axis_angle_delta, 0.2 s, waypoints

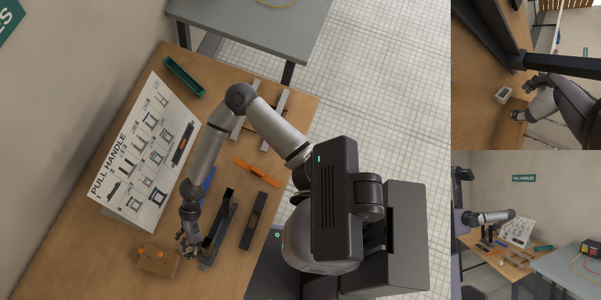R 408 37 54, 47 43 -77, -67 74 0, 48, tips 12 9 104, 20 70 105, 5 70 105, -8 34 56. Base. Camera 268 224 1349, 4 -37 -93, -99 -14 1

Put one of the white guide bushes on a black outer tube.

position: 0.0 0.0 0.0; rotation: 0.57 -0.82 -0.01 0.4; gripper: 4.8; thumb: 0.0 0.0 0.0; index: 0.0 0.0 0.0; middle: 0.0 0.0 0.0; ring: 0.0 0.0 0.0
